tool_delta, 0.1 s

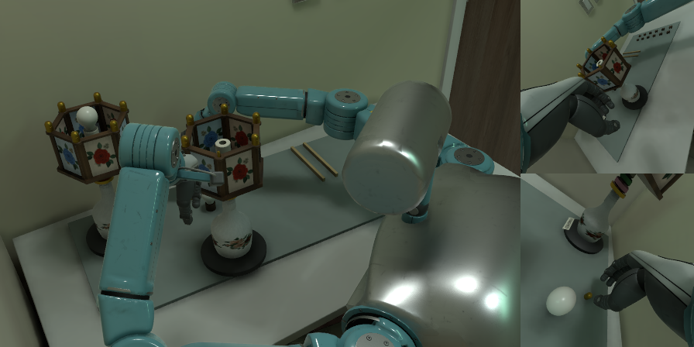R -217 841 1117, 0 100 0, -100 0 -7, 30, tips 15 24 125, 24 69 125, 6 69 125. L -147 615 720, 0 100 0, -2 0 -100, 24, tips 15 -27 124, 24 -66 125, 6 -66 125. Base. Camera 927, -3 60 80, 100 5 0

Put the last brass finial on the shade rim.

R500500511500500498499t500500500i500500500m500500500 L500500500500500500501t500500500m500499500 B500500500
